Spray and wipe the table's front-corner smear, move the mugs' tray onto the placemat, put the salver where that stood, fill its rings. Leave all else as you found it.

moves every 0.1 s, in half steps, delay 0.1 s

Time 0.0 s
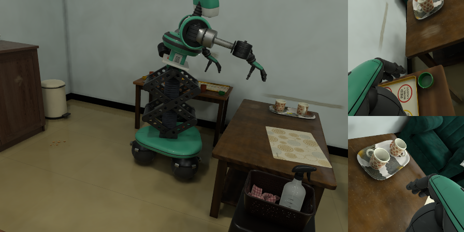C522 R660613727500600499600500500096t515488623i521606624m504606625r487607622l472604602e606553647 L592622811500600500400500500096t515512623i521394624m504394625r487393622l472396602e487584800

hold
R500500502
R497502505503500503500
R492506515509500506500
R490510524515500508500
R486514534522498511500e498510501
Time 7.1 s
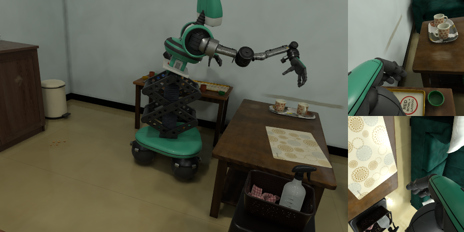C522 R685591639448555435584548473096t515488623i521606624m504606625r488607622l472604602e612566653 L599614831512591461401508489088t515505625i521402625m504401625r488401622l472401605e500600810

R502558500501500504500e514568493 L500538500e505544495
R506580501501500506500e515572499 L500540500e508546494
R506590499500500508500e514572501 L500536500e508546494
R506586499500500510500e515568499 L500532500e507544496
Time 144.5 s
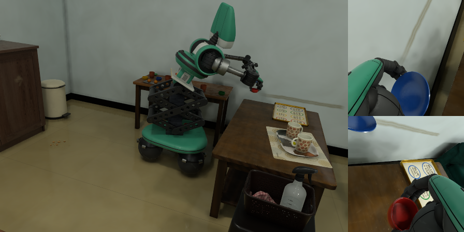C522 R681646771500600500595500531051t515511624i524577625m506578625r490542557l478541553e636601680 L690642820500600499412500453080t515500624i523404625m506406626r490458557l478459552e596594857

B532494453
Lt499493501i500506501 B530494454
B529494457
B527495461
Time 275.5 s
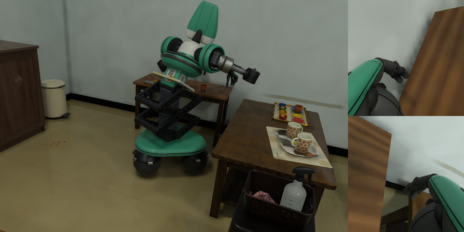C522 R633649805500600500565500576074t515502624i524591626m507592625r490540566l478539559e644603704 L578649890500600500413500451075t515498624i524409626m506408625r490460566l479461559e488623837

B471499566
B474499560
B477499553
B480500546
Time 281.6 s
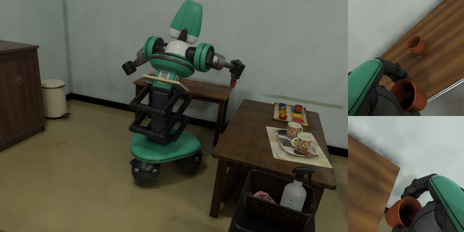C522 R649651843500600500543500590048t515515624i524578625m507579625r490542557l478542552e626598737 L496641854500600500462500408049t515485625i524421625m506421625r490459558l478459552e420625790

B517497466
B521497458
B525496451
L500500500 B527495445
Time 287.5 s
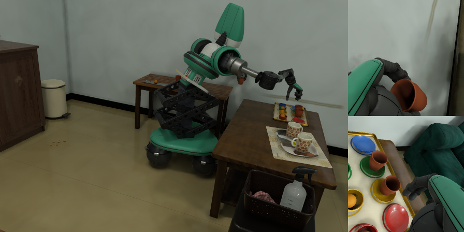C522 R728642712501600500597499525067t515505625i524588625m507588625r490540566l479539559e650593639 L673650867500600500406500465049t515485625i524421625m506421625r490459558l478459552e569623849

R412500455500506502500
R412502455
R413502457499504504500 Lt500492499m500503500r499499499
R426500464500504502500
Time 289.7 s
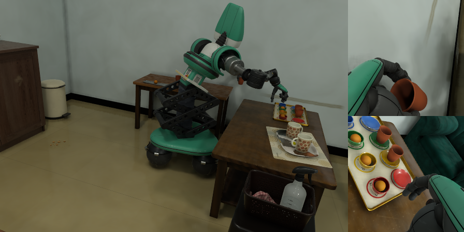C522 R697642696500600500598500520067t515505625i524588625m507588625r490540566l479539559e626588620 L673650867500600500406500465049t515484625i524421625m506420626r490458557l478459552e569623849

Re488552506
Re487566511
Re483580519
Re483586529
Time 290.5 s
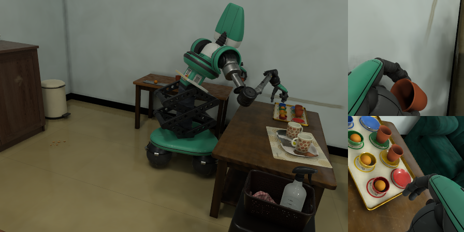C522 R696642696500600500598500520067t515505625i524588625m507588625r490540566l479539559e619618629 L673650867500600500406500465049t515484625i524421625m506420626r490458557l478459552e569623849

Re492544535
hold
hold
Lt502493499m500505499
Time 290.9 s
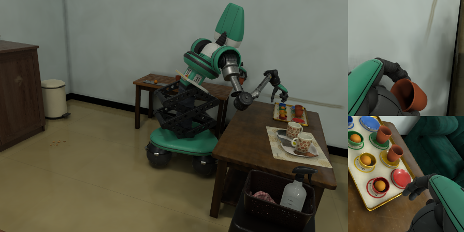C522 R697642696500600500598500520067t515505625i524588625m507588625r490540566l479539559e618628637 L673650867500600500406500465049t515484625i524421625m506420626r490458557l478459552e569623849

B500500496
B502500486
B504500474
B506500462
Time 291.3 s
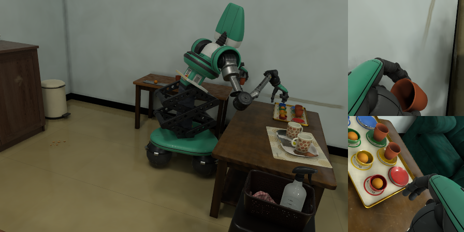C522 R696641692500600500599500517067t515505625i524588625m507588625r490540566l479539559e616628635 L677650863500600500406500467049t516485624i524421625m506421625r490458557l478459552e571623849

B507500452
Lt499492499 B509500443
B510500435
B511500429
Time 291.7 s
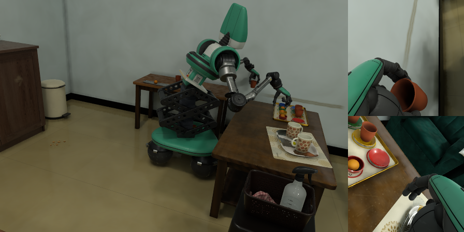C522 R692641670500600500600500501067t515505625i524588625m507588625r490540566l479539559e606628627 L700650842500600500402500482049t516485624i524421625m506421625r490458557l478459552e591623844

B511500425
B511500424
B511500425
B511500427
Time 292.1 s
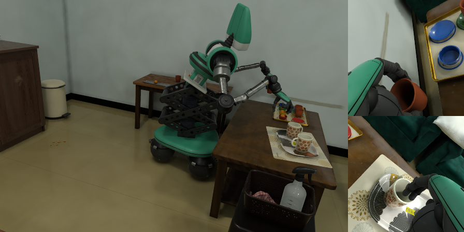C522 R682642642500600500598500481067t515505625i524588625m507588625r490540566l479539559e586628617 L724650809500600500400500502049t515484624i524421625m506421625r490458557l478459552e621623832

B511500432
B510500438
B508500447
B506500457
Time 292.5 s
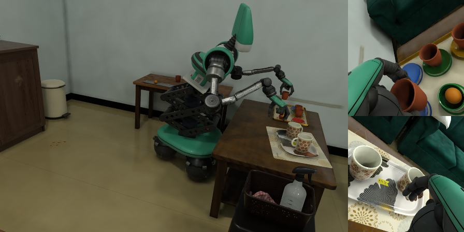C522 R666642616500600500592500461067t515505625i524588625m507588625r490540566l479539559e567628611 L741650771500600500403499523049t515484624i524421625m506421625r490458557l478459552e645623815

B505500468
B503500479
hold
hold
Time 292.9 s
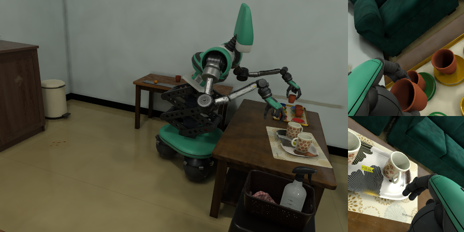C522 R656642605500600500588500452067t515505625i524588625m507588625r490540566l479539559e557628610 L747650751500600500406500533049t515484624i524421625m506421625r490458557l478459552e656623804

hold
hold
hold
L517500516
L535500533
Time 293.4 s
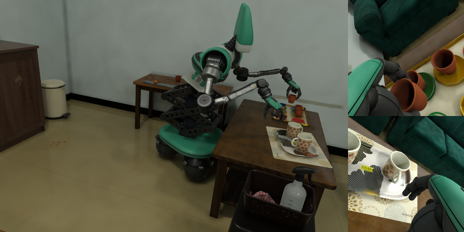C522 R655642605500600500588500452067t515505625i524588625m507588625r490540566l479539559e556628610 L747650751500600500406500533049t515484624i524421625m506421625r490458557l478459552e656623804

L554500550
L566500561
L571502566
L571502566
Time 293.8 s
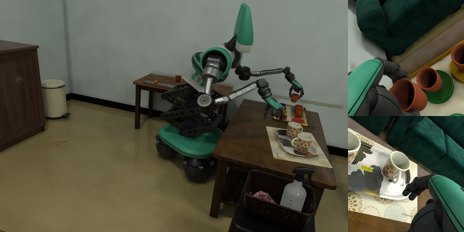C522 R655642605500600500588500452067t515505625i524588625m507588625r490540566l479539559e557628610 L758650761499600500406499533049t515484624i524421625m506421625r490458557l478459552e660620802

L559502555500498498500
L542500541
L522500521
hold
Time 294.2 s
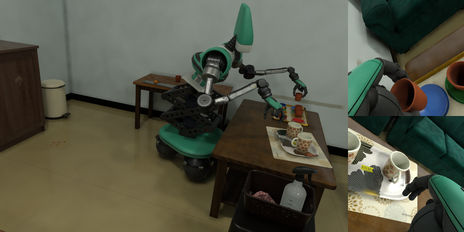C522 R655642605500600500588500452067t515505625i524588625m507588625r490540566l479539559e557628610 L771651772499600499406500533049t515484624i524421625m506421625r490458557l478459552e667615798

L500498500
hold
L500504498
L502530490502502500500
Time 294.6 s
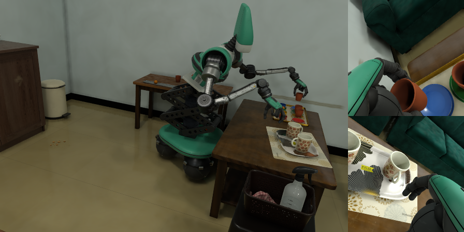C522 R655642605500600500588500452067t515505625i524588625m507588625r490540566l479539559e557628610 L772651773500600500406500533049t515484624i524421625m506421625r490458557l478459552e668615797

L504558482
L503566486500502500500
L501560494
L500546500
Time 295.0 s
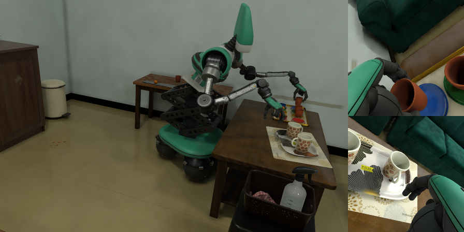C522 R655642605500600500588500452067t515505625i524588625m507588625r490540566l479539559e557628610 L772660771499600500406499534049t515484624i524421625m506421625r490458557l478459552e668618794

L500534500t500494500i500502500m500503500
L500518500t500498500i500501500m500501500
Lt500501500i500499500m500499500
Lt500501500i500499500m500499500
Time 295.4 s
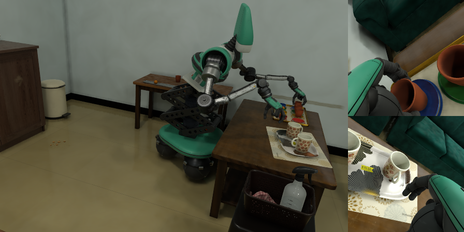C522 R655642605500600500588500452067t515505625i524588625m507588625r490540566l479539559e557628610 L773670770500600500406500534049t515485625i524421626m506420626r490458557l478459552e668619792

Lt500502500i500498500m500498500
Lt500502500i500498500m500498500
hold
Lr500500502l500500502
Lt500503500i500498500m500498500
Lt500507500i500494500m500495500r500502506l501502505
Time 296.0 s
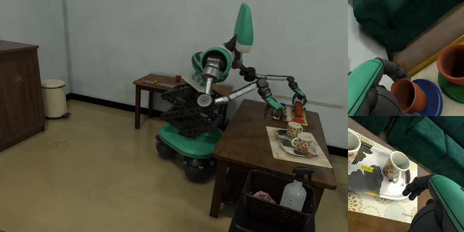C522 R655642605500600500588500452067t515505625i524588625m507588625r490540566l479539559e557628610 L773670770500600500406500534055t515488625i524418626m506418626r490458558l478459552e668619792

L500498500t500506500l500501503
Lr500500504l500500503
Lr500500502l500500502
Lr500500502
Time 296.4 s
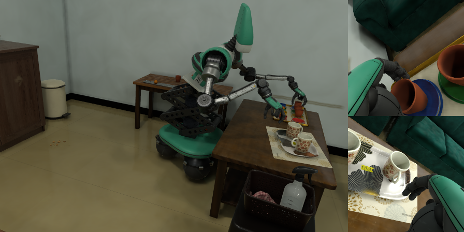C522 R655642605500600500588500452067t515505625i524588625m507588625r490540566l479539559e557628610 L773669770500600500406500534066t515494625i524413626m506413626r490459564l478460557e668619792

hold
Lr500500502l501500501
Ll501500501
R503498503 L500494500
R520498513500498500500 L499474498t500495500i499502500m500503499r500500499
R540500524500494500500 L495448495500502500500t500498500i500502500m500502500r500501500
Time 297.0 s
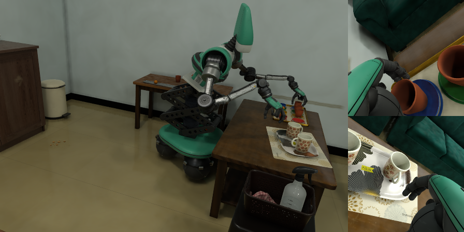C522 R656642605500600500588500452067t515505625i524588625m507588625r490540566l479539559e557628610 L772669770500600500406500534067t515494625i524413626m506413626r490459566l479461559e668619792

R564500535500490500500 L485426484500506500500t500496500i500504500m500505500
R580498545500488498500 L470418470500508500500t500496500i500504500m500505500
R585498551500488498500 L448442451500510500500i500505500
R587498551500488500500 L431472435500510500500t500499500i500501500m500501500r500499500
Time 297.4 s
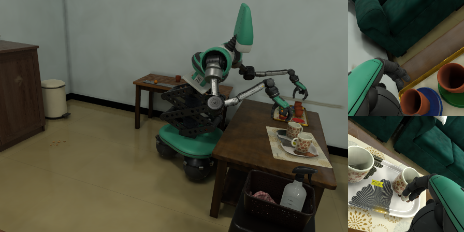C522 R671642614500600500591500459067t515505625i524588625m507588625r490540566l479539559e571630610 L768653766501600501408500538057t515489625i524417626m506418625r490460566l479461559e666618796

R589498551500488500500 L423492425498510501500t500495500i500503500m500503500r500499498l500500499
R587498551500488498500 L421498424498510501500t500499500i500501500m500501500r500499500l500500501
R587498551500488498500 L419502424500510502500t500495500i500503500m500503500r500500499l500500499
R587498551500488498500 L419502424500510502500t500501500i500500499m500499500r500500501l500500501
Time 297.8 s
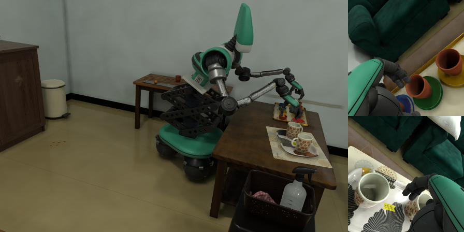C522 R690642625499600500594501467067t515505625i524588625m507588625r490540566l479539559e591630614 L751651750501600501411501545051t515486625i524420626m506421625r490459566l478461559e659622801

R587500549499488498500 L420502422500510502500i500499500
R587500549500488498500 L419502424500510502500i500499500
R587498551500488498500 L421500424500510502500
R587500551500488498500t500499500i500501500m500501500 L421500424500510502500
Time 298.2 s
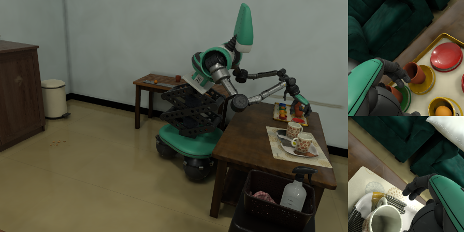C522 R709642635499600500597501476067t515505625i524588625m507588625r490540566l479539559e608627622 L734651734501600501414500551052t515487625i524419625m506420625r490460566l478461560e654626802

R585508549500488498500 L421500426500508502500e493514488
R579516547501488496500t500497500i500503500m500503500e555460529 L419502426500508502500
R558530534501490496500i500503500m500503500e533472516 L421500424498510500500
R533538518500494498500e515492514 L425500427498510500500
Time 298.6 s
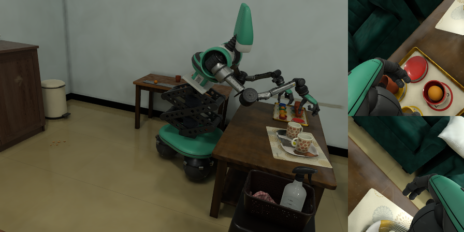C522 R727644646499600499599501485071t515504625i524590625m507590625r490540566l479539559e622620630 L716651717500600501417500556052t515487625i524420625m506420625r490460566l478461560e652630799

R513530507 L436500440500508502500
L453498456500506502500
L473498475
hold
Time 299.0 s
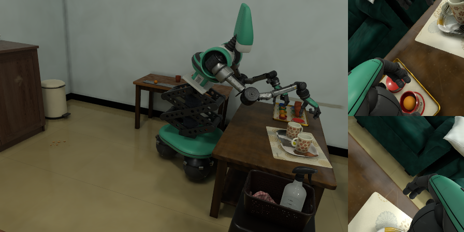C522 R729649647499600500599501487074t515503625i524591625m507592625r490540566l479539559e625618632 L705651706500600500420500560052t515487625i524420625m506420625r490460566l478461560e652634793

hold
hold
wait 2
B499500502
B496499510
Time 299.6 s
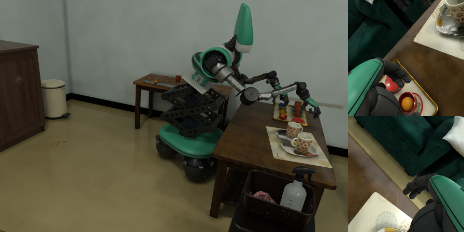C522 R729649647500600500599500486074t515503625i524591625m507592625r490540566l479539559e624619632 L704651705500600500421500561052t515487625i524420625m506420625r490460566l478461560e652635792

R500498502 B492499521
Rt500499500 B488498532
B484497541
B480496550
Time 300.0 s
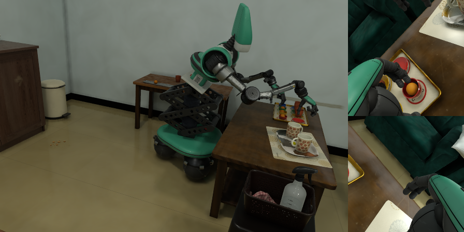C522 R731649661500600500600500494074t515502625i524591625m507592625r490540566l479539559e627619637 L701651717500600500416500555052t515487625i524420625m506420625r490460566l478461560e645635798

B477496559
B475495566
B473494571
B471494575
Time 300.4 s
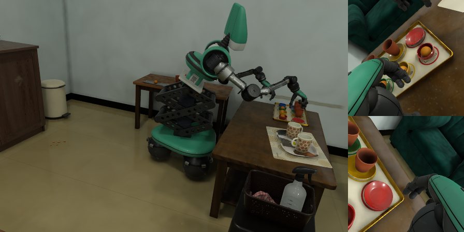C522 R730649696500600500599500512075t515502625i524591625m507592625r490540566l479539559e632619652 L690651745500600500408500538052t515487625i524420625m506420625r490460566l478461560e621635814

B470494578
B470493579
B470493578
B471494575
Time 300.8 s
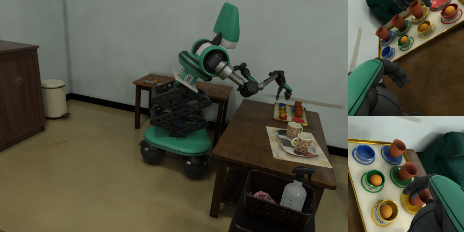C522 R719649740500600500593500536075t515502625i524591625m507592625r490540566l479539559e634619673 L669651778500600500401500515052t515487625i524420625m506420625r490460566l478461560e586635828

B472494572
B474495567
B477495560
B480496552
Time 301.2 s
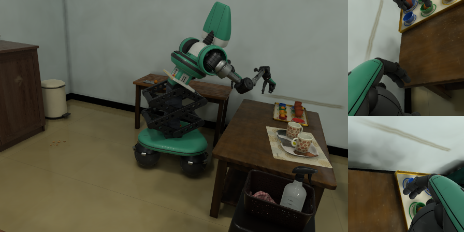C522 R701649775500600500584500555075t515502625i524591625m507592625r490540566l479539559e632619693 L643651802500600500400500494052t515487625i524420625m506420625r490460566l478461560e551635833

B484497544
B488498534
B491498523
B495499512
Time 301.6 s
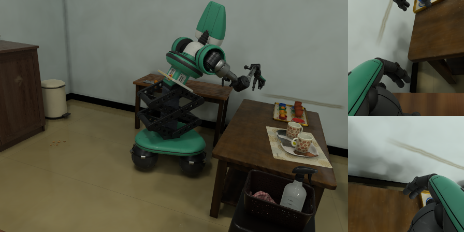C522 R687649794500600499576500565075t515502625i524591625m507592625r490540566l479539559e628619705 L627651813500600500402500482052t515487625i524420625m506420625r490460566l478461560e529635833

B498501506
B497503509
B494505520
B491507531
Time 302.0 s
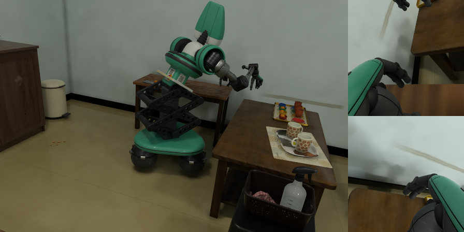C522 R684650799500600500574501567075t515502625i524591625m507592625r490540566l479539559e627619708 L623652817500600500402500479052t515487625i524420625m506420625r490460566l478461560e524635833

B487510541
B484512550
B482513558
B481514565
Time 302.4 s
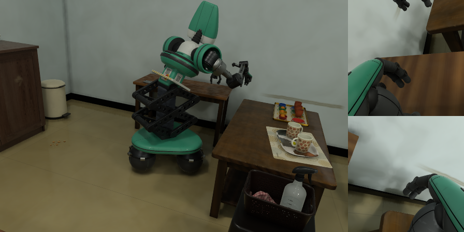C522 R664649823500600500565500576075t515502625i524591625m507592625r490540566l479539559e621619723 L601651832500600500406500466052t515487625i524420625m506420625r490460566l478461560e504635835

B479516570
B477517575
B476517578
B475517579
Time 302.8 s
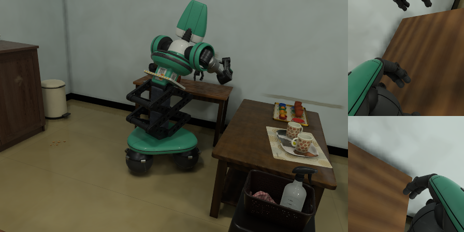C522 R626649855500600499546501589075t515502625i524591625m507592625r490540566l479539559e607619748 L563651850500600500416500446052t515487625i524420625m506420625r490460566l478461560e468635832

B476518578
B477517576
B478516573
B479515568
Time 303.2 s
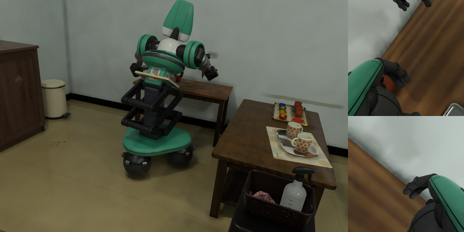C522 R584649877500600499527500596075t515502625i524591625m507592625r490540566l479539559e584618771 L523651859500600500429500430052t515487625i524420625m506420625r490460566l478461560e430635820

B481514561
B484513554
B486511546
B489509536
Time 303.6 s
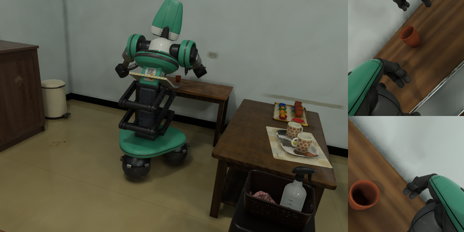C522 R538649890500600500506500600075t515502625i524591625m507592625r490540566l479539559e563619785 L482651860500600500445500416052t515487625i524420625m506420625r490460566l478461560e402635804

B492506526
B496503515
hold
hold
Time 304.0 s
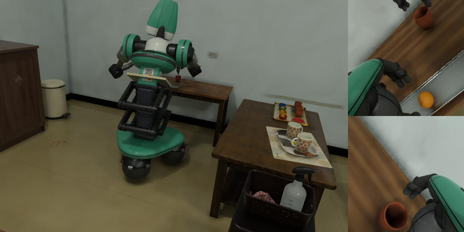C522 R523649892500600500500500600075t515502625i524591625m507592625r490540566l479539559e553619790 L469651858500600500451500413052t515487625i524420625m506420625r490460566l478461560e391635795

hold
hold
R499518504i500499500m500499500 L504530499t500498500i500501500m500501500
R498540510t500501500i500498500 L510558500500502500500t500496500
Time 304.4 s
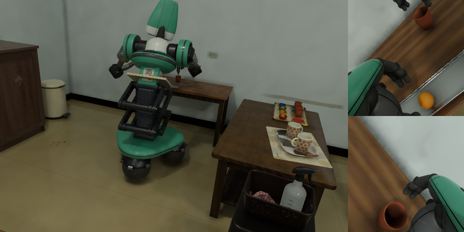C522 R524649892500600500500500600075t515502625i524591625m507592625r490540566l479539559e553619790 L470652859500600500451500413052t515487625i524420625m506420625r490460566l478461560e391635795

R496550507t500506501i500496501m500497500r500500498l500500499 L508560500t500492499i500504500m500504499r500500497l501500498
R500544502t500504500i500494500m500495500r500500501l500500501 L502544500t500496500i500505500m500505500r500501500l501500500
R500536498m500495500r500500501 L500532500t500496500i500505500m500505500r500500501
R500526500t500501499m500495500r500500501l500500501 L500526498i500505500m500504500r500500501
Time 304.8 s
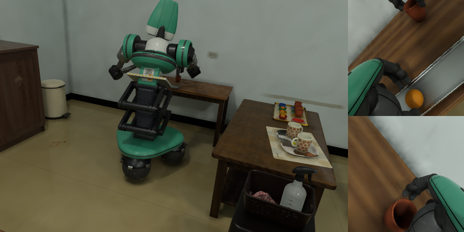C522 R523660893500600499500501600066t516506625i524586625m507588625r490540566l479539559e551621790 L471664859500600500450500413042t515481624i524424625m506424625r490460565l479461559e391637792

R500514500t500503500i500499500 L500516498t500497500i500502500m500501500
Rt499500500m500499500 Lt500499500i500502500m500501500
Rt500504500i500497500m500498499r500500499l500500499 Lt500497500i500502500m500502500
Rt500501500m500498500 Lt500498500i500503500
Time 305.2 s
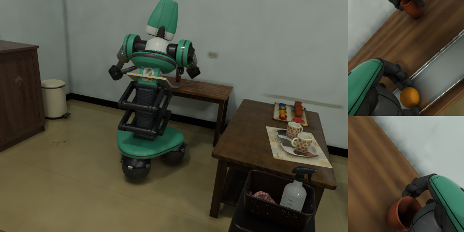C522 R523662894500600500500500600062t515507625i524584625m507584625r490540566l479539560e550622789 L471666859500600500450500413037t515479624i524427625m506427625r490460566l479461559e391637790

Rt500507500i500492500m500492500 Lt500493500i500508500m500507500
Rt500511500i500488500m500488500 Lt500489500i500511500m500511500
Rt500511500r500500501 Lt500498500i500501500m500499500
Rt500499500i500501500m500499500 Lt500493498i499501499m500499499r500500498l500500498
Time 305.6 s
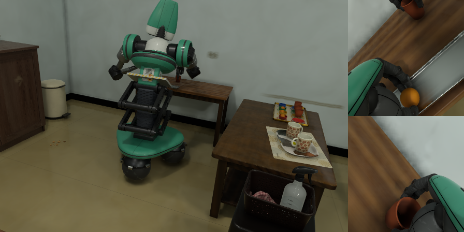C522 R523662893500600500500500600049t515512625i524575625m507577626r490540566l478539559e550622789 L472666859500600500450500413029t515476626i524433626m506432626r490460566l479461559e391637790

Rt500504499i500501500m500499499r500500499 Lt501492497r500500497
Rt500509499i499499500m500498499r500500497l501500497 Lt501489498i499506499m500506499r500500497l500500497
Rt500509499i499497499 Lt501491499i499508499r500500497
Ri499495499m499494499r500500497 Lt501492499r500500497l501499498
